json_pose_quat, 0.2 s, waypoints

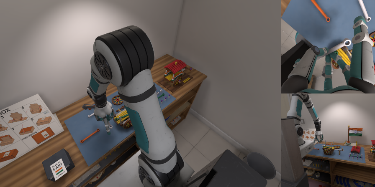R 473 9 170, 0 0 -100, -9 -100 0, 8, tips 0 -11 146, 98 -32 141, 7 11 146, -7 10 147, -93 -30 144. Base. Camera 2 136 887, 51 -43 -74, -65 -76 0
{"arm": {"position": [0.473, 0.009, 0.170], "rotation": [0.002, 0.999, -0.044, 0.003], "gripper": 0.008, "thumb": [0.000, -0.011, 0.146], "index": [0.098, -0.032, 0.141], "middle": [0.007, 0.011, 0.146], "ring": [-0.007, 0.010, 0.147], "little": [-0.093, -0.030, 0.144]}, "base": [0.000, 0.000, 0.000]}

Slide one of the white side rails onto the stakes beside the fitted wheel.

{"arm": {"position": [0.467, -0.012, 0.201], "rotation": [0.003, 0.986, -0.165, 0.002], "gripper": 0.000, "thumb": [0.000, -0.003, 0.142], "index": [0.096, -0.031, 0.142], "middle": [0.005, 0.006, 0.143], "ring": [-0.002, 0.003, 0.143], "little": [-0.092, -0.030, 0.144]}}
